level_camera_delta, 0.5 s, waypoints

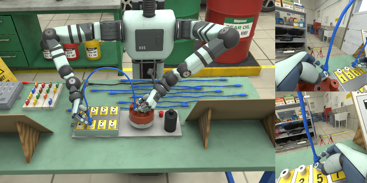R -234 774 760, 73 55 -40, -50 5 -86, 2, tips 14 29 104, 16 50 106, 6 38 53, -8 36 47. L -24 720 785, -84 55 -1, 1 3 100, 3, tips 14 -28 103, 13 -50 105, 6 -38 52, -9 -36 47. Base. Camera 856, -1 63 78, 100 2 0

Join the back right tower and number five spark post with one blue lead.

R500501501502500501501t500499500i500501500r500499501 L500500500500500501501t500501500i500499500m500501501r500500500 B500500500
